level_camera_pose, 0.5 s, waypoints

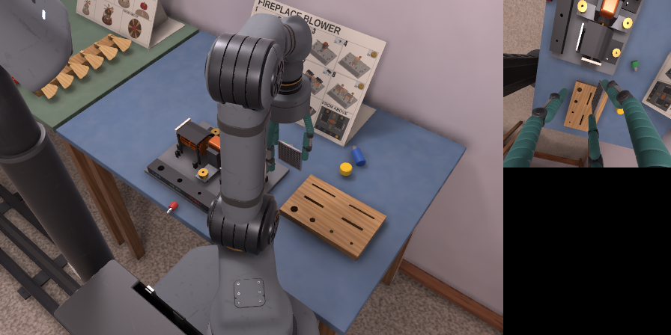R 47 759 688, 0 100 -1, -36 1 93, 79. Base. Camera 940, -3 76 65, 100 3 0
R512690422500600499464501593079 B500500500

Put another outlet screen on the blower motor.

R466684441500600500464500593068
